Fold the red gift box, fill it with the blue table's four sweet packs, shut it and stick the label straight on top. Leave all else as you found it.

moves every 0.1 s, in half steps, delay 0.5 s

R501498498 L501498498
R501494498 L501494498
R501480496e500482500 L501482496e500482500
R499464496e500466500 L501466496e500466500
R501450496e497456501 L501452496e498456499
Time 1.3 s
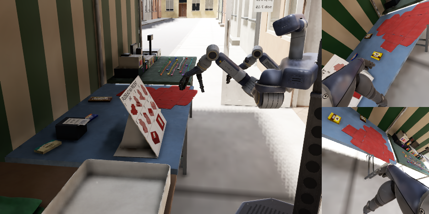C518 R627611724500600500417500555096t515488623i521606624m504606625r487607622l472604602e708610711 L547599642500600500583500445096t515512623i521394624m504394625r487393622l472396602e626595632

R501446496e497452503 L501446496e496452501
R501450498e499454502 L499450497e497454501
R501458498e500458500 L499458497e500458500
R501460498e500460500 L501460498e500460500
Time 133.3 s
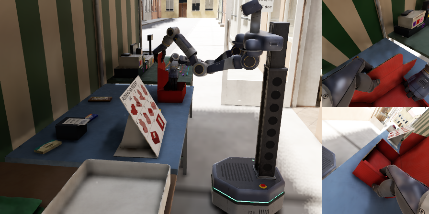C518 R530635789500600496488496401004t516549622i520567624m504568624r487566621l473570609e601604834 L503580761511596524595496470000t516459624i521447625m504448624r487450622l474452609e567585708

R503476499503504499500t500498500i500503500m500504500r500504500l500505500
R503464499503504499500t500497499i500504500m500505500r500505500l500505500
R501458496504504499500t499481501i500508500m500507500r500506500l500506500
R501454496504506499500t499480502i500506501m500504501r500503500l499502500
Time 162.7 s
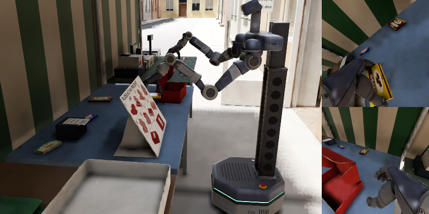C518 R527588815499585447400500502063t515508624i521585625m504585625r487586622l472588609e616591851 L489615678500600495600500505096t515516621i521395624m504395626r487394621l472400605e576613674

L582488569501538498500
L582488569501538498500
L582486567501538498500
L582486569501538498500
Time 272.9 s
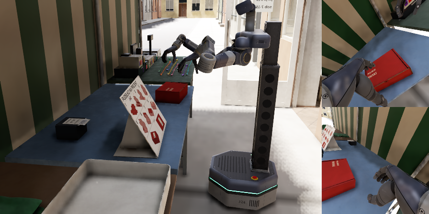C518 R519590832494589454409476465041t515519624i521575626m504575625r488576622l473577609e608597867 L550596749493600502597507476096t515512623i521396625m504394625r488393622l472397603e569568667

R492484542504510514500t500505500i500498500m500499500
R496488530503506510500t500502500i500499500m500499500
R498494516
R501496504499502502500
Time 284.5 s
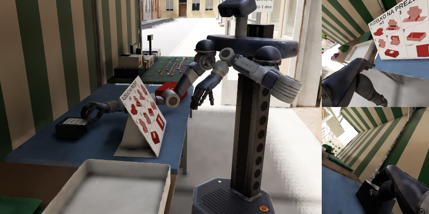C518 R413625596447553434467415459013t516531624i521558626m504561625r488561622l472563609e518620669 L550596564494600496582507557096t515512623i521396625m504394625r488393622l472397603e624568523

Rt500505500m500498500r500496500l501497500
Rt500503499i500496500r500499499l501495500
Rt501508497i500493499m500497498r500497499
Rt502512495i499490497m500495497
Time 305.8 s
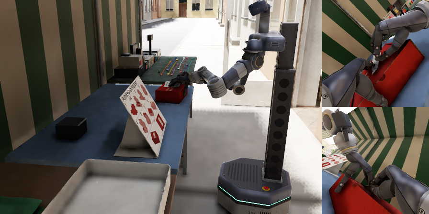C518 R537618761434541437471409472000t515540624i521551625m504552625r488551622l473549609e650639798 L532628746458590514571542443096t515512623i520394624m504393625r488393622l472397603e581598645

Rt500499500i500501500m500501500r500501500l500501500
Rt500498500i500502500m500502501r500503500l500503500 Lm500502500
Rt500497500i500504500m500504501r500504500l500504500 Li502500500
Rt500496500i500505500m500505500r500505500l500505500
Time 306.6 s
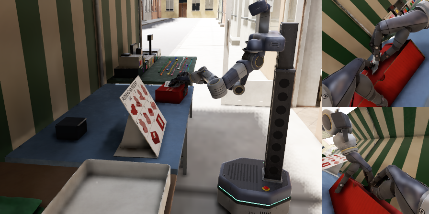C518 R537618761434541437471409472000t515538624i522552625m504553625r488553622l473551609e650639798 L532628746457589514571543444096t515512623i521395624m504393625r488393622l472397603e581599645

Rt501495500
hold
R502500501t502495501
Lm500503500
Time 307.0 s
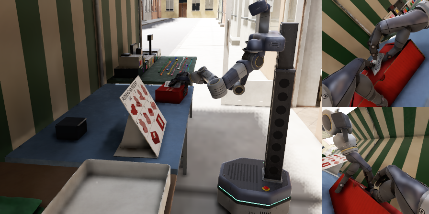C518 R537618761434540437471409472018t514529624i522562625m504562625r488562622l473564609e650639798 L532628746457589514571543444096t515512623i521394624m504393625r488393622l472397603e581599645

R502498501
R502496501
Rt501497501
hold
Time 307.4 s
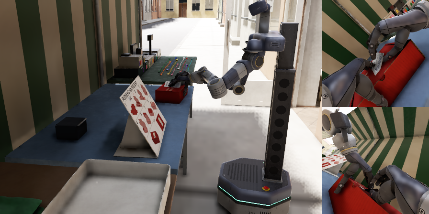C518 R537617761434541437471409472019t514529623i522563625m504563625r488563622l473566609e650638798 L532628746457589514571543444096t515512623i521394624m504393625r488393622l472397603e581599645

R502498501t501500501
hold
Rt501501500 Li501499499m501503501
Rt501502500
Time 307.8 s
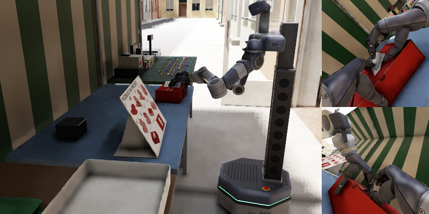C518 R537617761434541437471409472023t515525624i522563625m504563625r488563622l473566609e650638798 L532628746457589514571543444096t515512623i521394624m504394625r488393622l472397603e581599645

R503500499
R507500498t501502500 Li501498499
R514498496t500502500
R524496493 Li501497498
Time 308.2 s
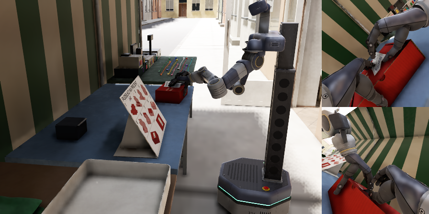C518 R537617761434541437471409472022t515525625i522563625m504563625r488563622l473566609e650638798 L532628746457589514571543444096t515512623i521394624m504394625r488393622l472397603e581599645

R532496492t502502499
R539494492 Li501497498
R544490490
R544490488
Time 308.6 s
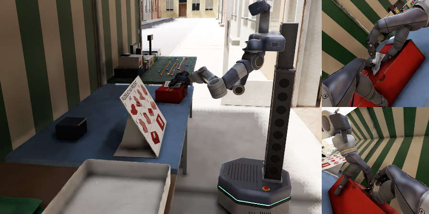C518 R537617760434541437471409472021t515527625i522563625m504563625r488563622l473566609e651639798 L532628746457589514571543444096t515512623i521394624m504393625r488393622l472397603e581599645

R539490491t502501500 Li500497498
R525492494 Li499497498m499503501
Rt501501500
Rt499501500
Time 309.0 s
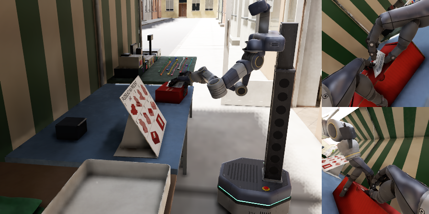C518 R545616758434540437471409472019t515529624i522563625m504563625r488563622l473566609e658641794 L532628746457589514571543444096t515512623i522393624m504393625r488393622l472397603e581599645

hold
hold
hold
Lm499504500
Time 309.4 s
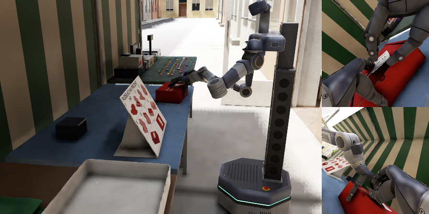C518 R551614757433540437471409472018t516529624i522563625m504563625r488563622l473566609e662642791 L533628746457589514571543444096t515512623i522392623m504393625r488393622l472397603e581599645

R501502498
Li499498498m500505501
hold
hold
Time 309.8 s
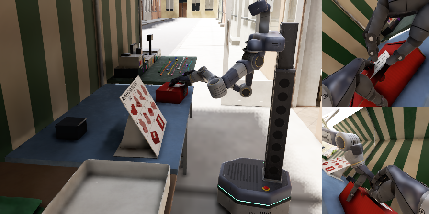C518 R551614757434541437471409472018t515530624i522563625m504563625r488563622l473566609e662642791 L533628746457589514571543444096t515512623i521392623m504393625r488393622l472397603e581599645

hold
hold
R519486517t500494500i499506500m500506500r500506500l500506500 L501492496t500490502i500506501m500509501r500506500l500505503
R536470536t500486500i499515500m500513500r500510500l500512500 L504476495i500513502m500513501r500513500l500510505
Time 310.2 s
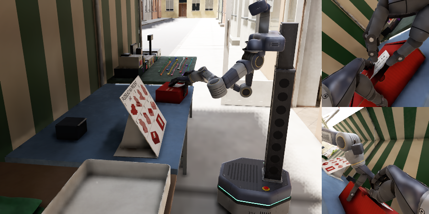C518 R551615756434541437471409472018t515530624i522563625m504563625r488563622l473566609e662642791 L533628746458589514571542444096t515512623i521392623m504393625r488393622l472397603e581599645

R550458550t500479500i500521500m500516500r500516500l499518500 L510460497t500495501i501513501m500512500l500509504e485468499
R560452559i500516500m500515500l501513500 L511448498t500499500i501510499m500504499r500504500l500504502
R565452563m500510500r500512500 L513442498i500503499m500504499r500505500l500502501
R562452560500498500500l501503500 L510446501499500497500t500495501m500501500r500504500l500501500
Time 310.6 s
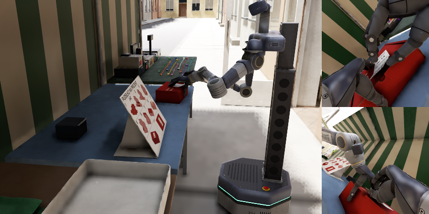C518 R552614758434541437471409472020t515529624i521564625m504565625r488565622l472567609e663642790 L532627746458590514571542444096t515510623i520394624m504395625r488395622l472398604e581598645

R552458550l500503500 L494464517495498485500t500490501i500502501m500503500
R539468539 L476482532492498474500t500495500i500501500e458450547
R522482523 L468492544492498469500t500498499m500501500e459452558
R508494507l499501499 L468496544492498468500t500502500m500501500e465462564
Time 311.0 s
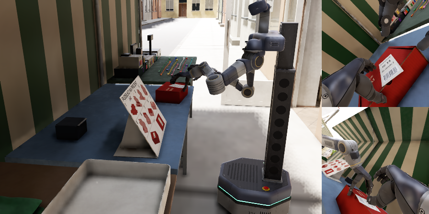C518 R564604770433541437471409472060t515509624i521585626m504583626r488582622l473585610e667642787 L534617745459590513572541444083t515505624i521409625m504407625r488405622l472406608e578592645

Rl499502499 L470498544492498468500t500499500i500499500m500500501e470468568
L473500541492496469500
Rl500502499 L481514531495498477500
L490532518498500487500
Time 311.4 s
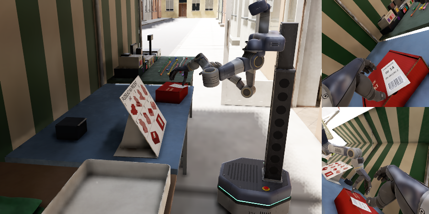C518 R573597779434541437471409472062t515508624i521585626m504585626r488586622l473588610e667642788 L531613751474596507578525443074t515498625i521410625m504409625r488408622l473411609e570582654

L495536507499500496500m500500499
L500530500
L503524499
L501518498
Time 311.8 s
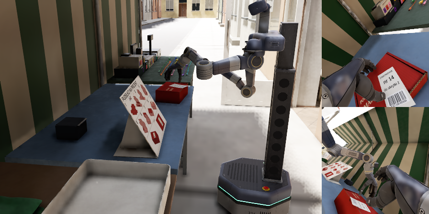C518 R573597779434541437471409472062t515508624i521585626m504585626r488586622l473586610e667642788 L525614759496600502582504444073t516498625i521409625m504409626r488408622l473411609e565577667

L503512499m500499501
Lt499499500
hold
hold
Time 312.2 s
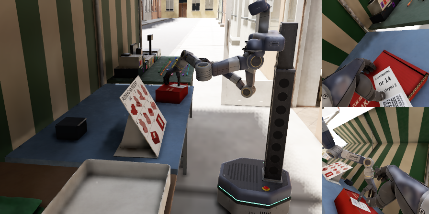C518 R573597779434541437471409472062t515508624i521585626m504585626r488586622l473585610e667642788 L525621760498600501582502443073t516497625i521409625m504410625r488408622l473411609e566581668

L503498499m500498501
L503482497e496482499
L503462492
L508446484m500501500
L516438465m500501500
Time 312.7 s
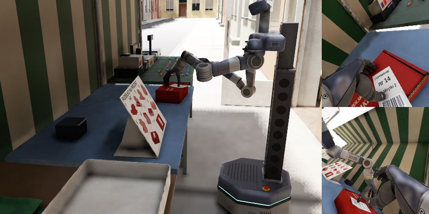C518 R573597779434541437471409472062t515508624i521585626m504585626r488586622l473585610e667642788 L525621761498600502583503444073t515498624i521409625m504410625r488408622l473411609e566581669

L522436450
L522440444
L521444446e512472460
Re502498505 L518450453e511472463
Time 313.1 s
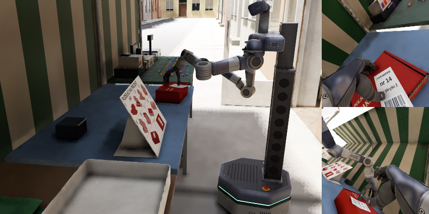C518 R573597779434541437471409472062t515508624i521585626m504585626r488586622l473585610e667642788 L525616759498600501583502444073t515497625i521409625m504408626r488408622l473411609e565577667

L516462465
L510480482
hold
L501500498
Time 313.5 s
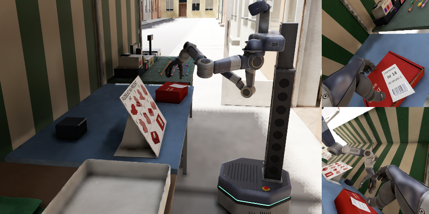C518 R573597779434541437471409472062t515508624i521585626m504585626r488586622l473585610e667641787 L529602749498600501583502444073t515497625i521409625m504409626r488408622l473411609e567572657

hold
R501502498500502500500t500505500i500496500m500496500r500496500l499501499 L503502497499500502500t500504500i500496500m500496500r500496500l499494498
R493516485501508498500t500513500i500488500m500488500r500488500l499494499 L507524487502500511500t500513500i500491501m500487500r500490500l500491496
R485534469504514495500m500488500 L511548476507502524500t501514499i500486499m500485500r500488500l499487494
